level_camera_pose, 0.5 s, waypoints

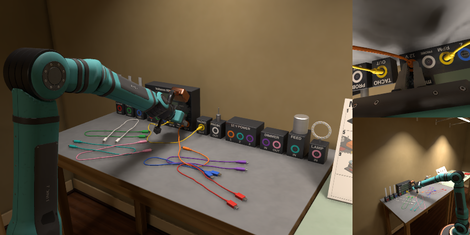R 14 515 1357, 48 60 64, -80 0 60, 11. Camera 561, -1 34 94, 100 3 0
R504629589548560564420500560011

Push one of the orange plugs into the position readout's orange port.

R504628589548559565420500560022
